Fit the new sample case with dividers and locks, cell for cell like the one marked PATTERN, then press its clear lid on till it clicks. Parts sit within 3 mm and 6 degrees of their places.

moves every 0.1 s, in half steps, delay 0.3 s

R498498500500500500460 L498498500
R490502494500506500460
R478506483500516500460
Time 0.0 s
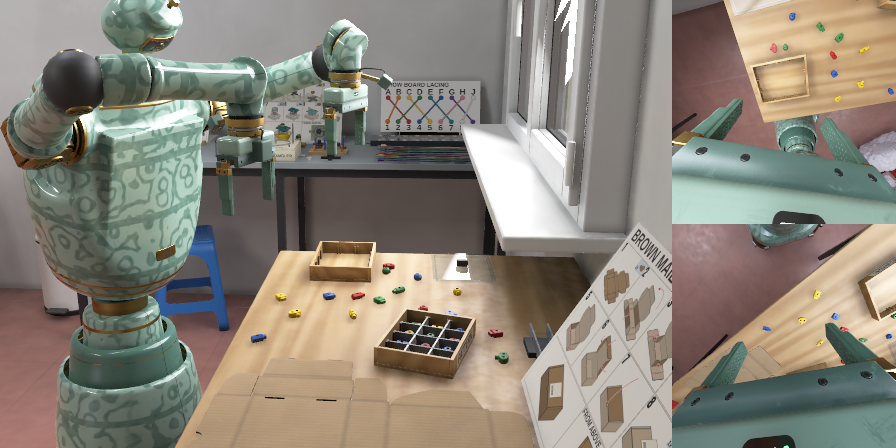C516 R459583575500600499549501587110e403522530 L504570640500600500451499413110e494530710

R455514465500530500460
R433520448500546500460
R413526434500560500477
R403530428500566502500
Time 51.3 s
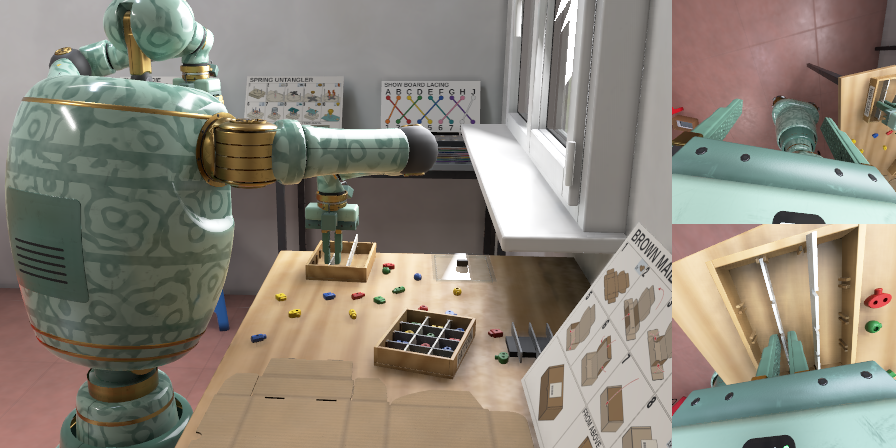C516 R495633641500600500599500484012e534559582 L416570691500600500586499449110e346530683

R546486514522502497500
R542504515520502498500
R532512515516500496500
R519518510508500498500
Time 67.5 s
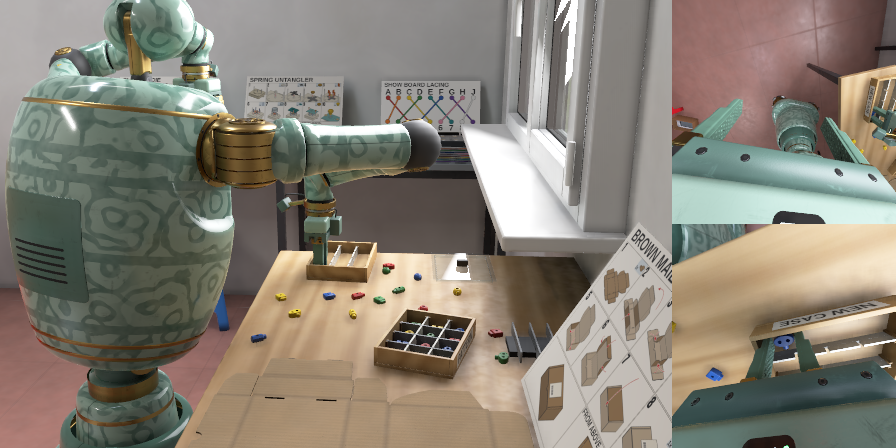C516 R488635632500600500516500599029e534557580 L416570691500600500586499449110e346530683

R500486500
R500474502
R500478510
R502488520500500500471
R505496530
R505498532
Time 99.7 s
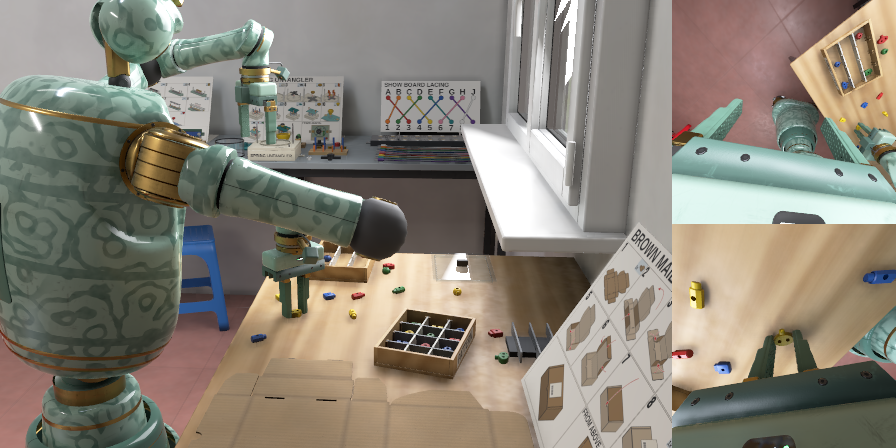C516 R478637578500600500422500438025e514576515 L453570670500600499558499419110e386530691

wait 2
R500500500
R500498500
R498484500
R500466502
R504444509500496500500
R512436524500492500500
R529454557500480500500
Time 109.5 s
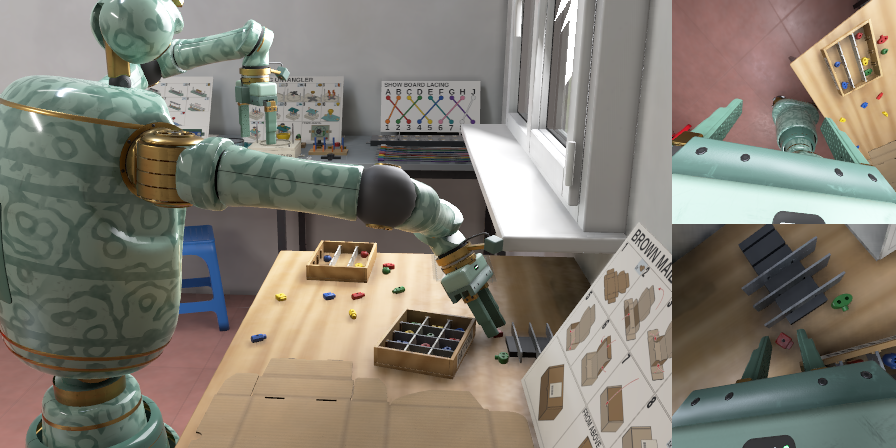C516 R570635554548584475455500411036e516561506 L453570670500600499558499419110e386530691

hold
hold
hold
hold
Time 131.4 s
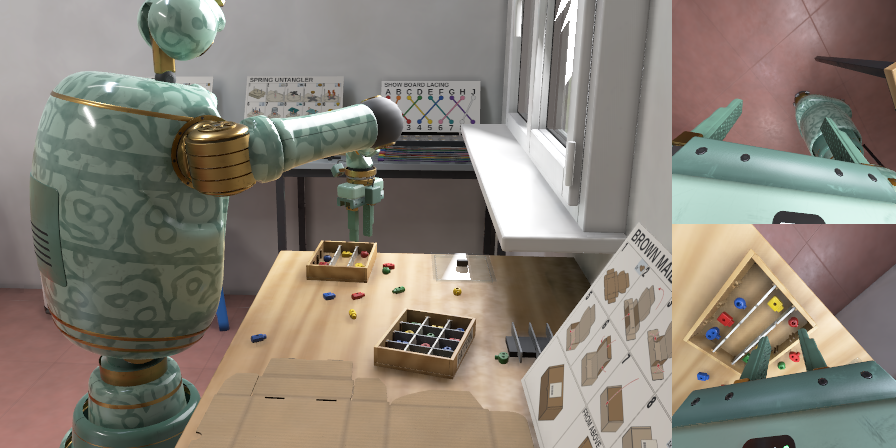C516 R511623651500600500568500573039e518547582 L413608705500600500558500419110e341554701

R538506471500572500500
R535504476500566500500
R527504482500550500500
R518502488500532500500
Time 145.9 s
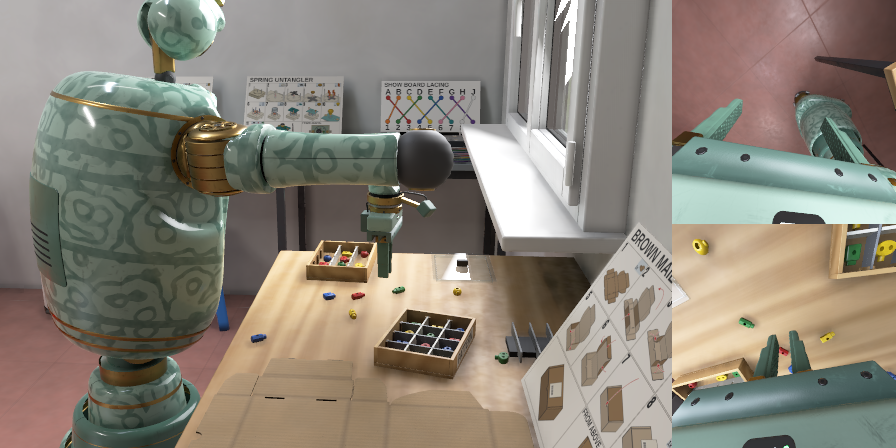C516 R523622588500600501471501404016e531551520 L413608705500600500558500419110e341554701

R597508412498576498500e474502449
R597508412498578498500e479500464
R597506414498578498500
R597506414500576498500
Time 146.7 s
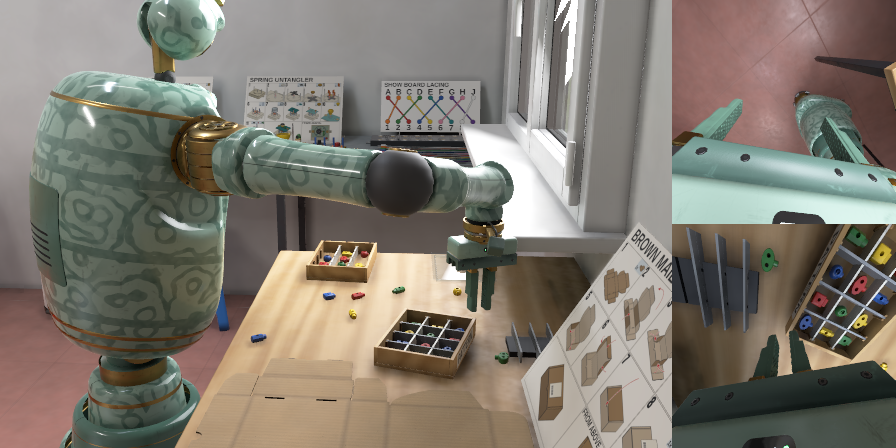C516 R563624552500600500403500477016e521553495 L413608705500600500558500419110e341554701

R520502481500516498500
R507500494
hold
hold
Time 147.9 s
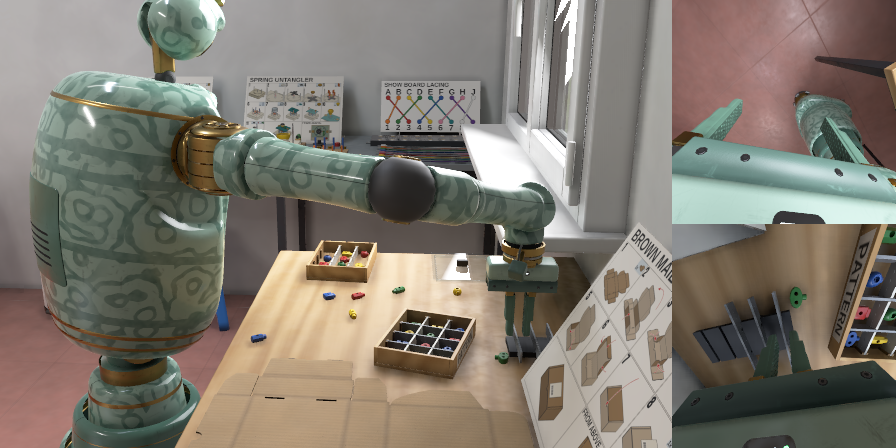C516 R575631542500600500400500509016e522556496 L413608705500600500558500419110e341554701

R500498500500500500484
hold
hold
hold
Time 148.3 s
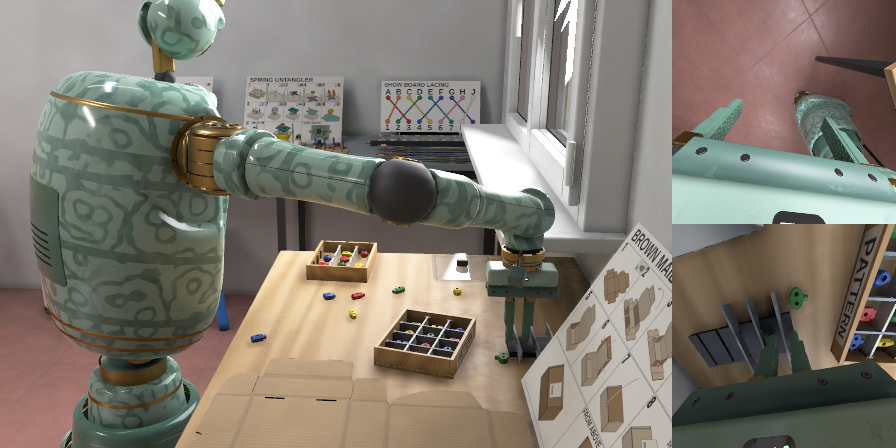C516 R575633542500600500400500510014e522557497 L413608705500600500558500419110e341554701

hold
hold
R500484498
R496464501500498500500
R483446508500492500500
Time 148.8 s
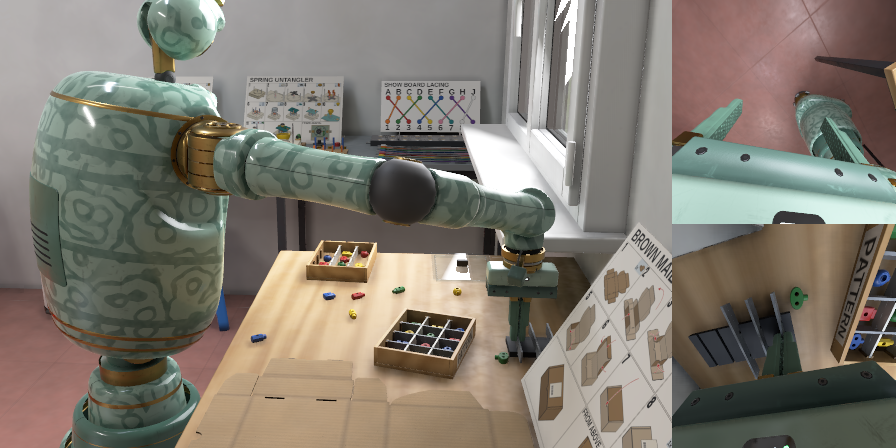C516 R575633542500600500400500510002e522557497 L413608705500600500558500419110e341554701

R468438520500484502500
R438458545501470504500e493480489
R417484566499456506500
R410498584500448508500
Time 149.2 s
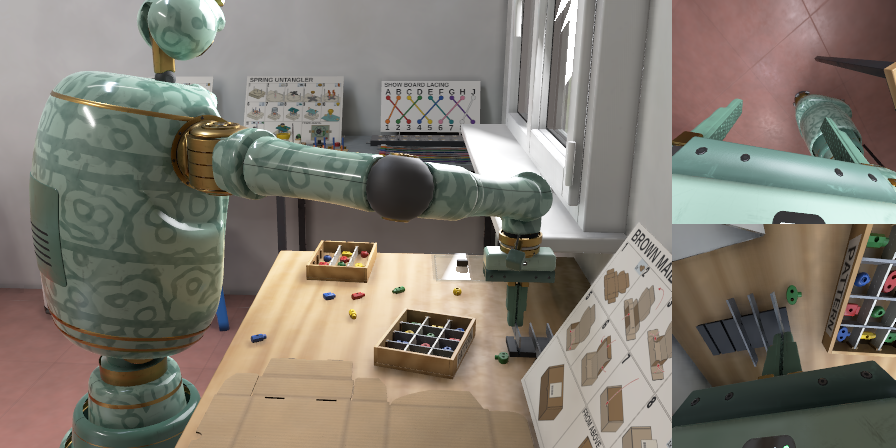C516 R573624543500600500400500506002e521555495 L413608705500600500558500419110e341554701

R414502591498448509500
R421504596498448509500
R424502599497448507500
R426500599499448506500e534492576
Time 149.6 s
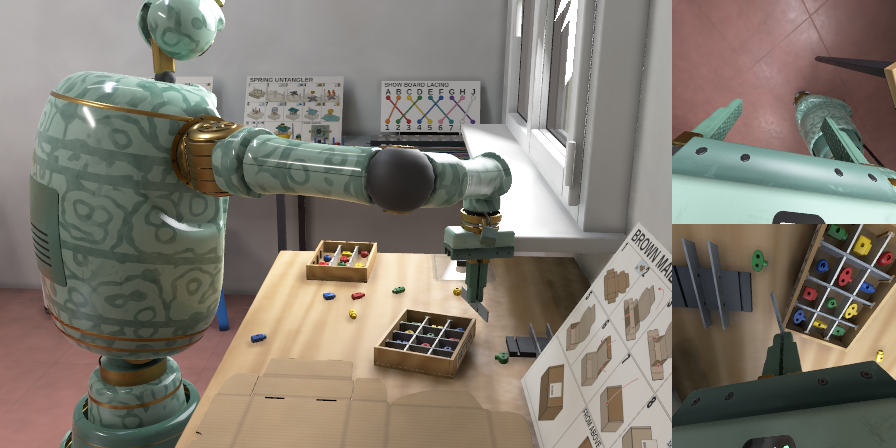C516 R557621557497600499403496474002e521552495 L413608705500600500558500419110e341554701

R426500599499448506500e532490585
R426500599497448505500
R428502598497450505500
R428502598497450505500
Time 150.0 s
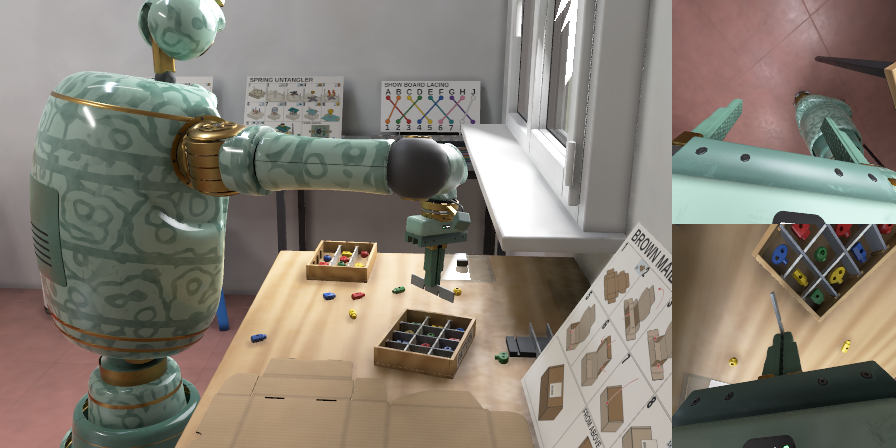C516 R541621578494600494421491440002e528551509 L413608705500600500558500419110e341554701

R430500598495450505500
R430500598495450503500
R430502596497450503500
R430502596496448501500
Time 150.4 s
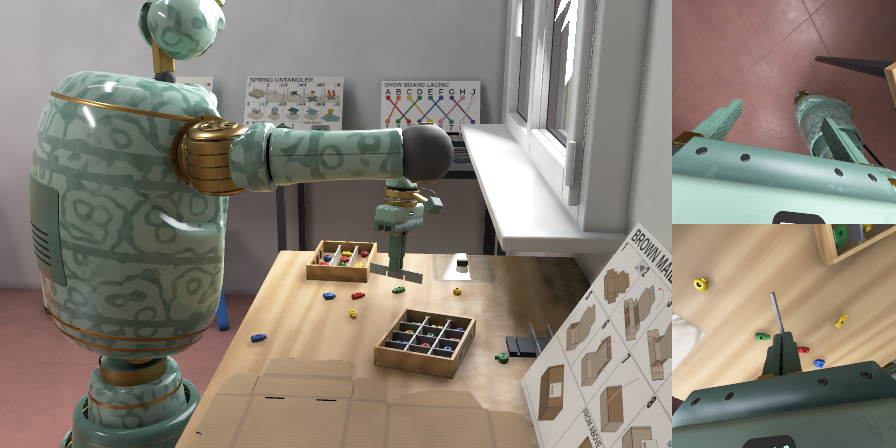C516 R525622598493599488449487415002e533550530 L413608705500600500558500419110e341554701

R432500596496450501500
R437500590496454501500
R446500578498460500500
R461506556498470500500
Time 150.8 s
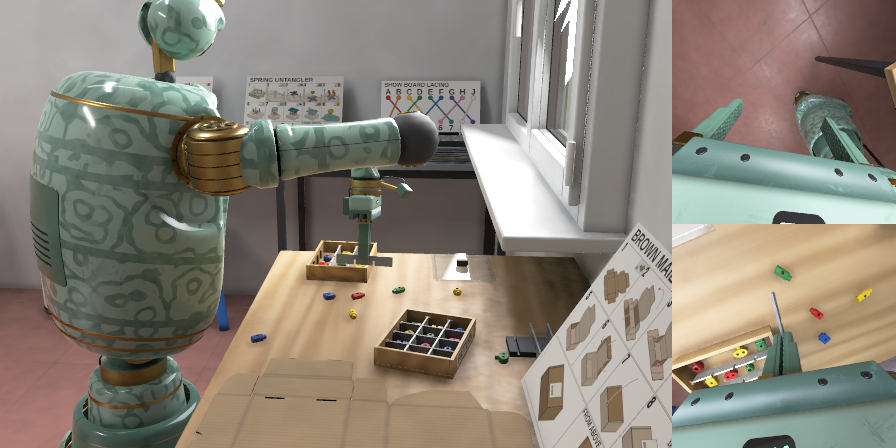C516 R510622619498598482484482403002e530550557 L413608705500600500558500419110e341554701

R477510534500482500500
R491508514500492500500
R498502502
R500500500
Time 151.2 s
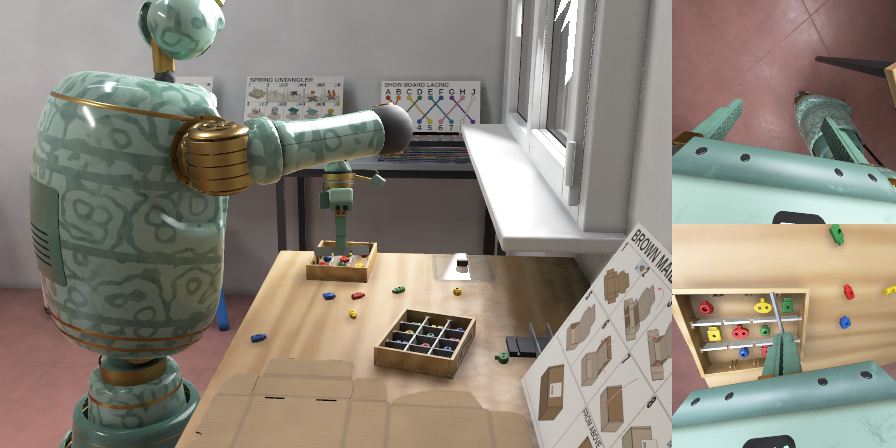C516 R499623633502598479510479403002e522549577 L413608705500600500558500419110e341554701

hold
hold
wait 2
R500500498502500500500
R499504496
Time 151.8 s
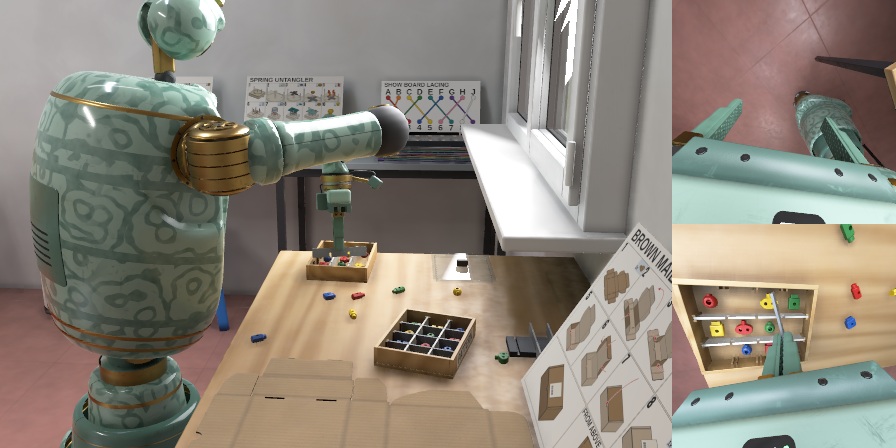C516 R498624634503598479511479403002e520550580 L413608705500600500558500419110e341554701

R499508496502498500500
R500510498
R502508498502508500500
R502506498500524500500
R502502498500534500500
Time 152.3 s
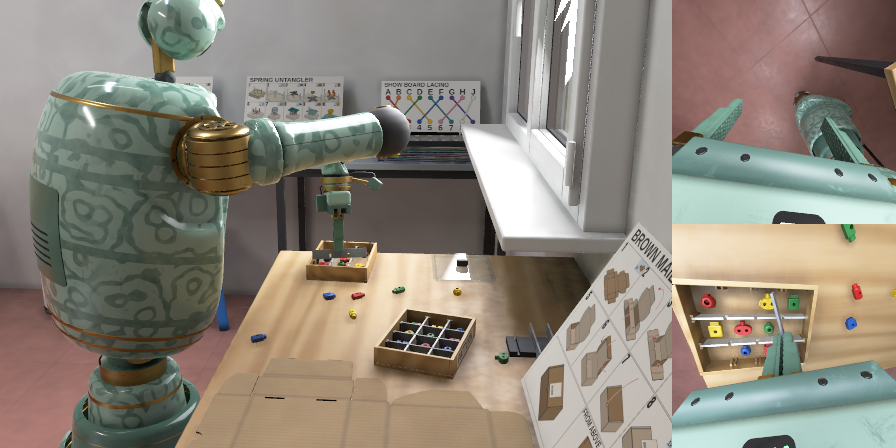C516 R498625634503598480512480403002e521551579 L413608705500600500558500419110e341554701

R500502498500538500500
R500502500500530500500
R500502500
R500504500
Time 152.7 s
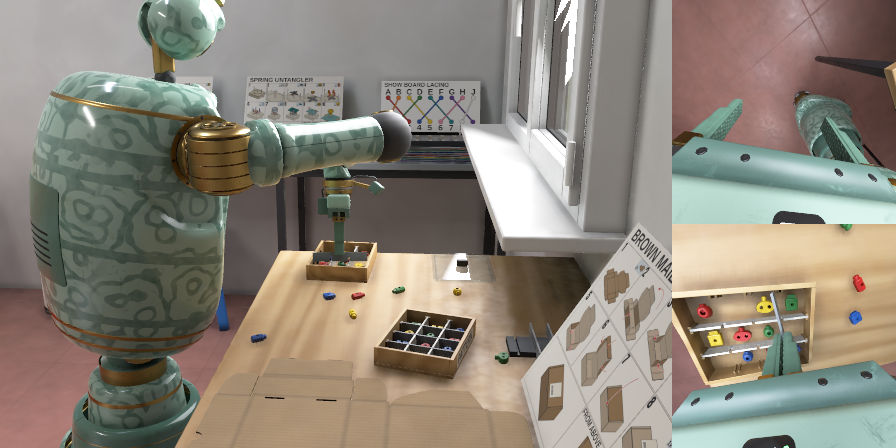C516 R499626634500598480498480402002e521553578 L413608705500600500558500419110e341554701

R500506498
R500504500
hold
R498502502
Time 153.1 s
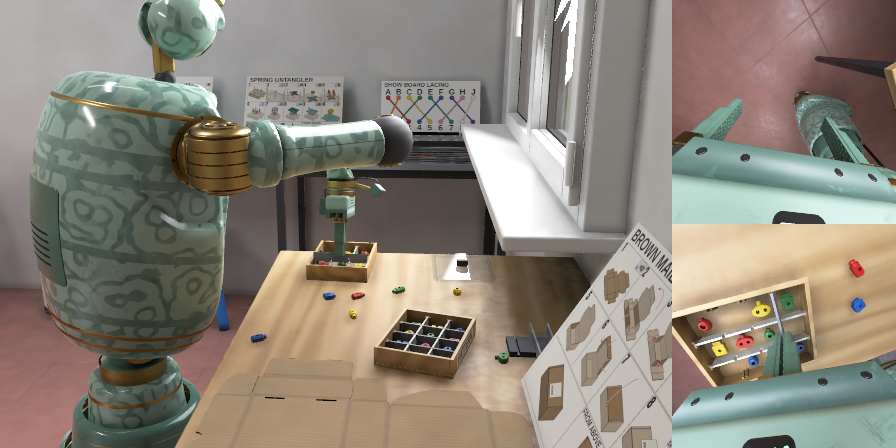C516 R499627634497598480485480403002e522554577 L413608705500600500558500419110e341554701

R499502504
R501502504
R501500504
R500500502
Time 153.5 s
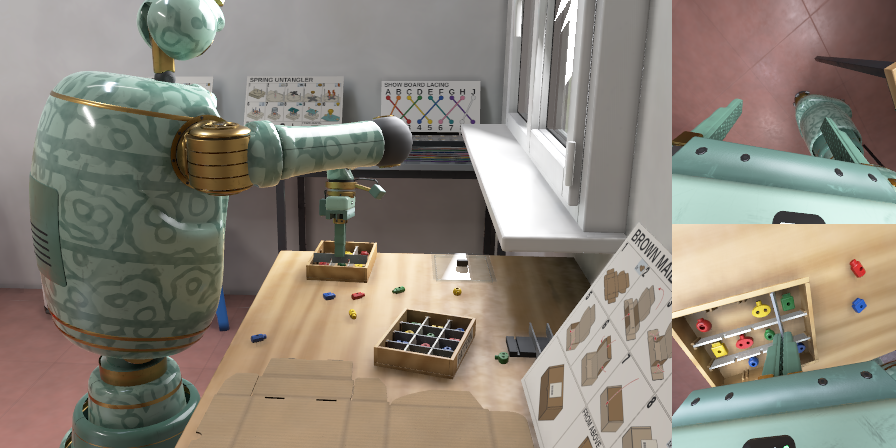C516 R499627634497598480485480403002e521555578 L413608705500600500558500419110e341554701

hold
R500502498506500499500
R499502496516500496500
R499502494524500497500
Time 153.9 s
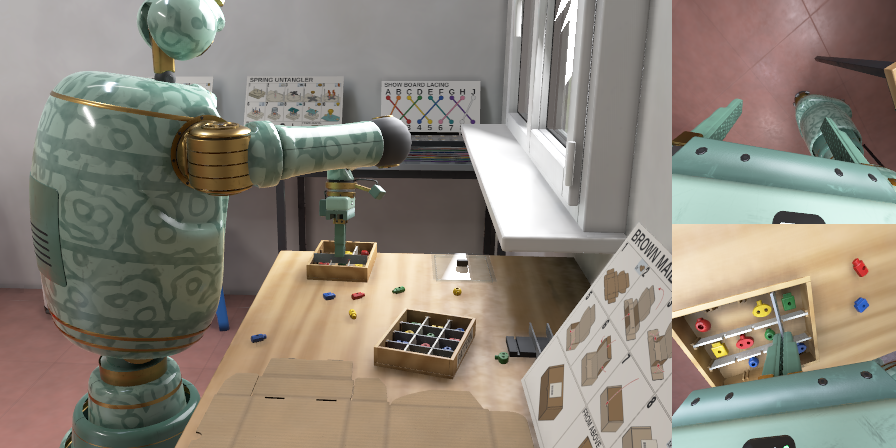C516 R499628635498598480485480403002e521555578 L413608705500600500558500419110e341554701

R499502494526500496500
R499504494524500497500
R499506496
R500506498
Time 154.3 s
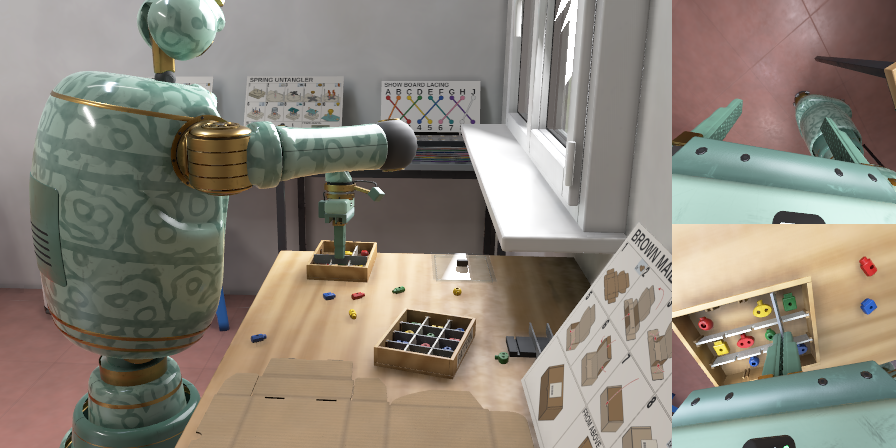C516 R499628634499600490485490402002e524556573 L413608705500600500558500419110e341554701

R498504498500500500500
R498502498
R498502498
hold
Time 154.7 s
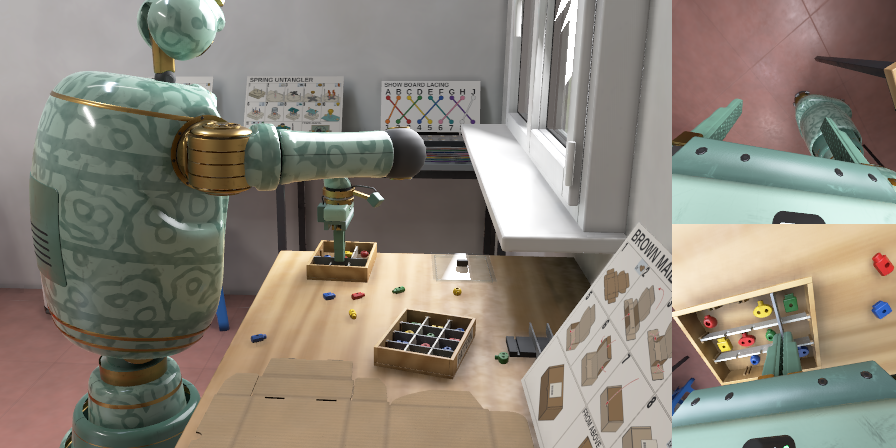C516 R499629634501600501485501401002e526558568 L413608705500600500558500419110e341554701

hold
R500502498
R502502498
R502504498
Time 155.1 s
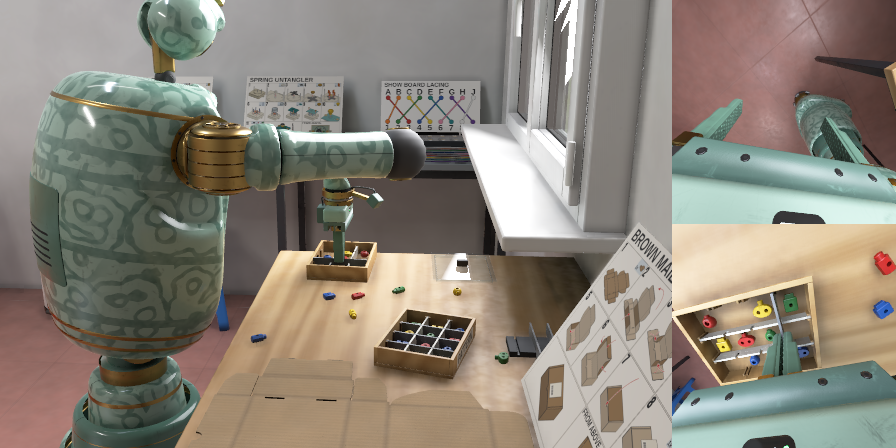C516 R499630634501600501485502401002e526558568 L413608705500600500558500419110e341554701

R500506498
R498506498
hold
hold
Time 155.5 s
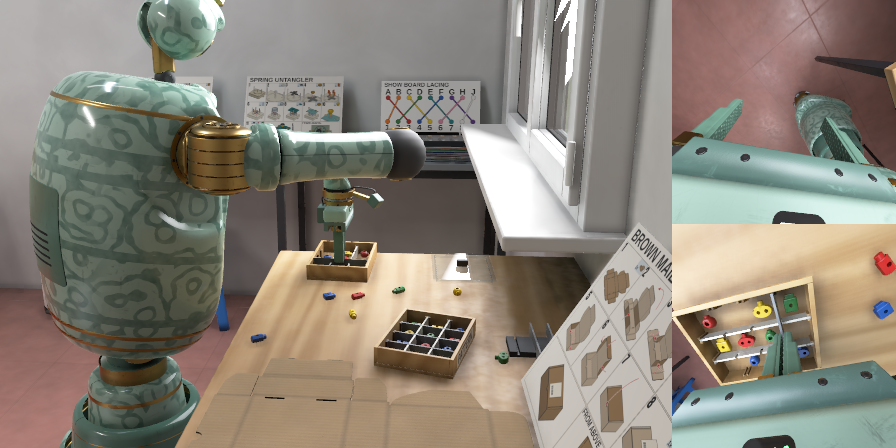C516 R499630634501600501485502401002e526559568 L413608705500600500558500419110e341554701

hold
R500504498
R500508498
hold
R500502500500500500510
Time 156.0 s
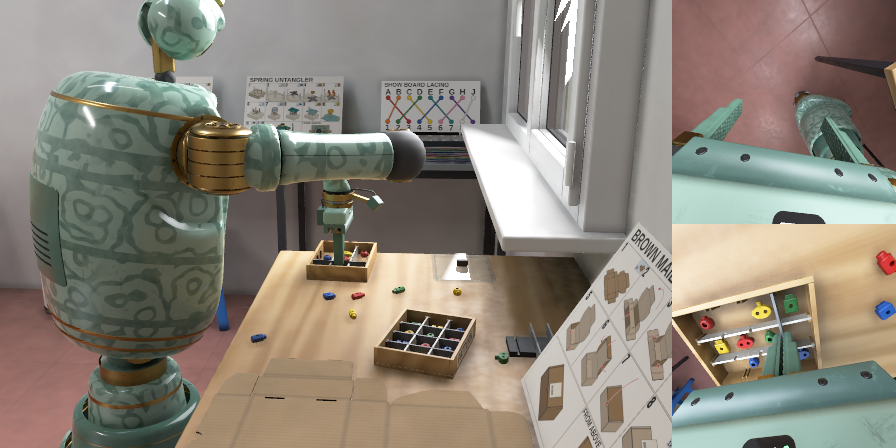C516 R499631634501600501485501401002e526559568 L413608705500600500558500419110e341554701

hold
hold
hold
hold
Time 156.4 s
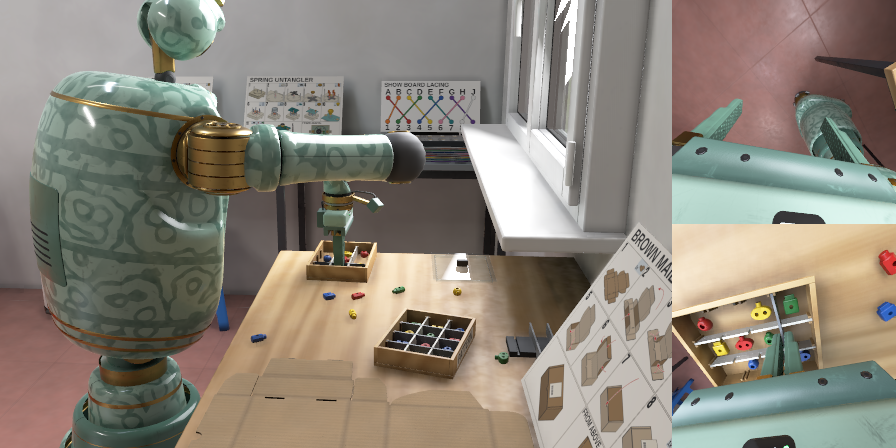C516 R499632633501600501485501401012e526560568 L413608705500600500558500419110e341554701

hold
R500482498
R501462496500502500500
R511446477500508500500
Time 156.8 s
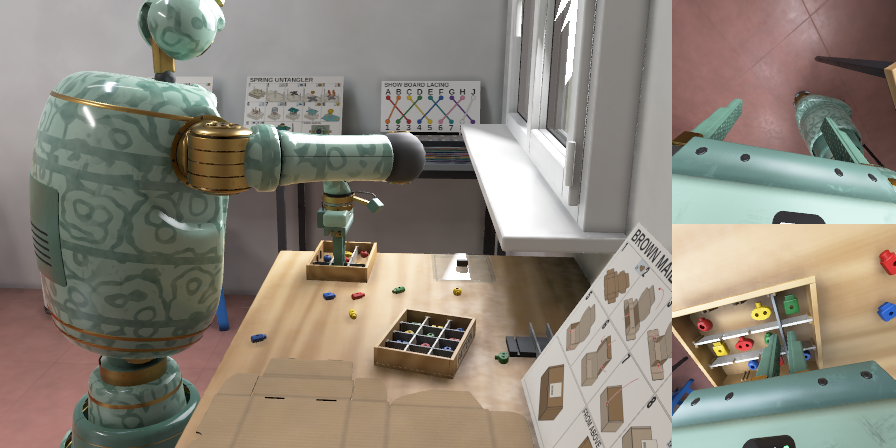C516 R499632634501600501485501401012e526560568 L413608705500600500558500419110e341554701

R524446451500518500500
R540464423500528500500
R553486400498538500504e525486394
R560498386498542500500e519492377
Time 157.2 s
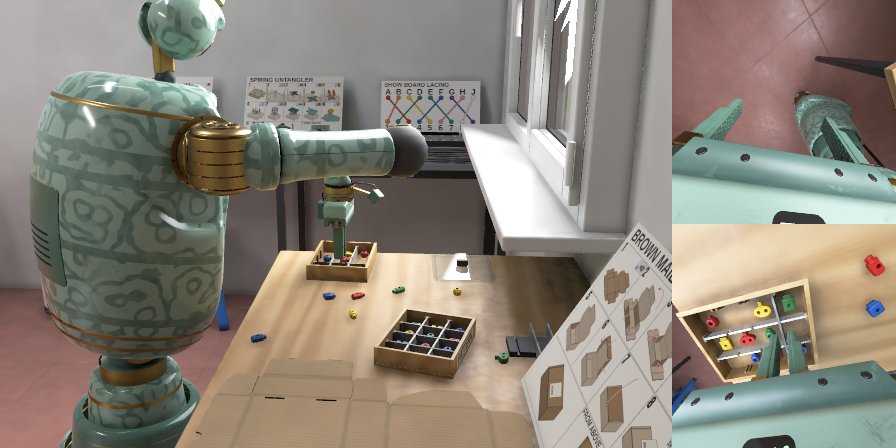C516 R500626632501600501482501402012e528556565 L413608705500600500558500419110e341554701

R560500384498542500500e508496375
R560500384498542500500e498500373
R560500386498542500500e487500378
R561502388498542500500e476500378
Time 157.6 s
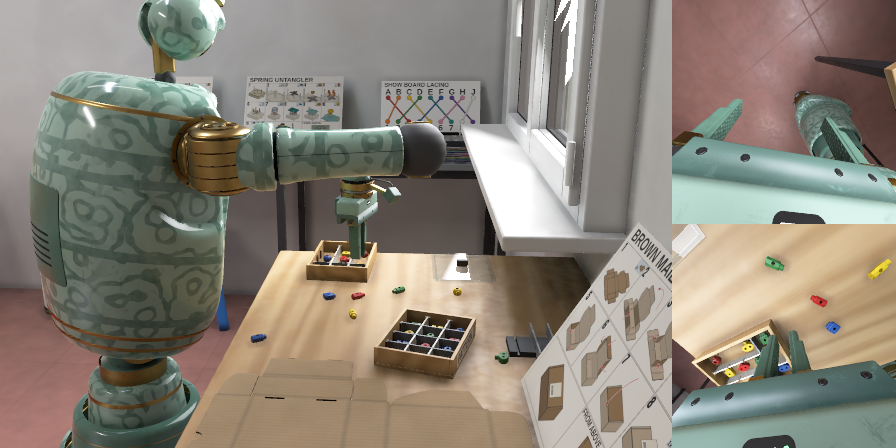C516 R510621613501600501458502409016e533552544 L413608705500600500558500419110e341554701

R560502386498542500500e467500382
R560502386498542500500
R562500387498544500500
R572502393500544500500
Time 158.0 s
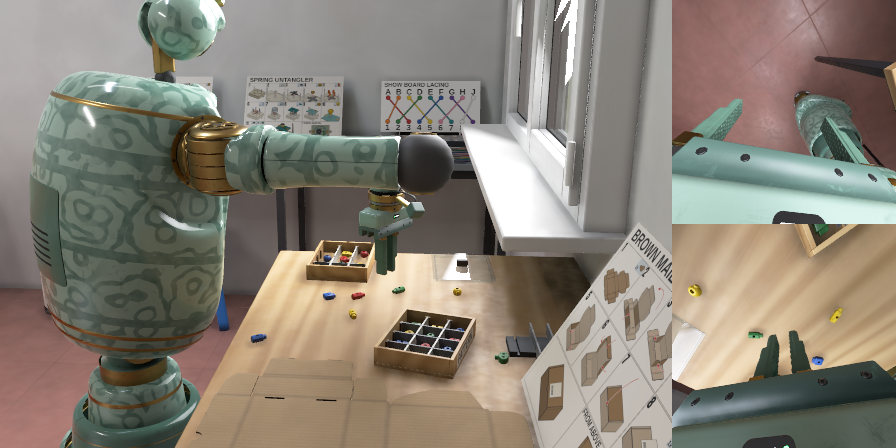C516 R524621589501600501433501426016e530552517 L413608705500600500558500419110e341553701

R582504401500544500500
R593506415498544500500
R604508427498544500500
R613510439498542498500
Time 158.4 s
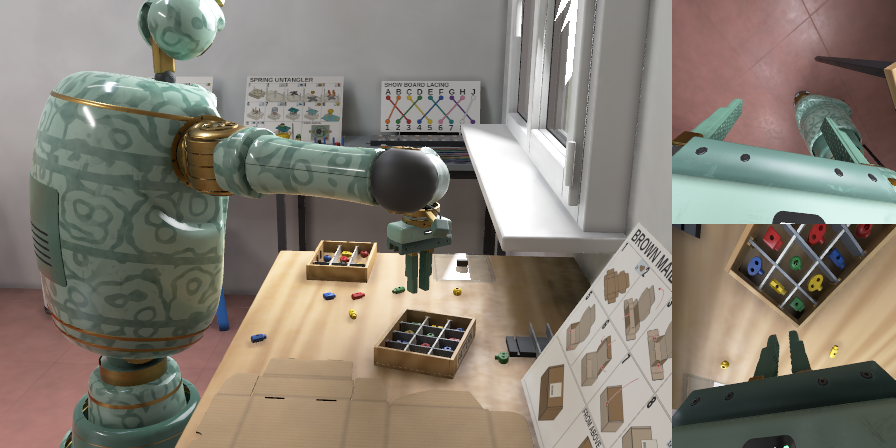C516 R538621566500600501413501451016e521553496 L413608705500600500558500419110e341554701

R617510447498542498500e518498527
R610510452498538498500e522498534
R599508459500534498500e525502539
R575506469500526498500
